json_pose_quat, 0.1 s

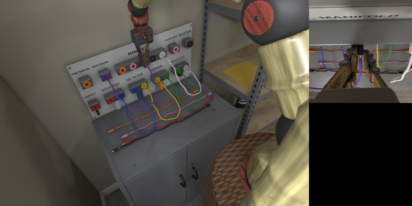R 763 107 298, 10 2 -99, 17 -99 0, 12. Base. Camera -45 309 781, 71 -19 -68, -36 -93 -11
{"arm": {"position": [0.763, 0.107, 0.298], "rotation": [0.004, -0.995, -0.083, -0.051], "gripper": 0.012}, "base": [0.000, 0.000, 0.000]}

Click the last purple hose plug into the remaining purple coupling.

{"arm": {"position": [0.763, 0.107, 0.299], "rotation": [0.004, -0.995, -0.083, -0.050], "gripper": 0.023}}
